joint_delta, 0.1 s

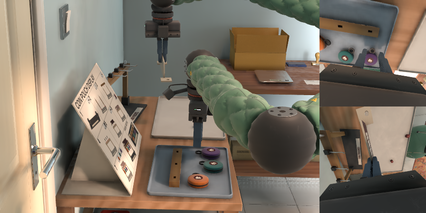R joints 107 44 -97 106 -78 91 -39, 762 -175 194, -1 0 -100, -99 -16 1, 3. L joints 86 49 -87 125 86 -91 74, 630 151 50, 1 1 -100, -4 -100 -1, 35. Torso joints 469. Camera 597 1504 611, 10 -94 -33, -99 -11 1

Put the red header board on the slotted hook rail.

R509459502422509510513497 L500500500500501500500500
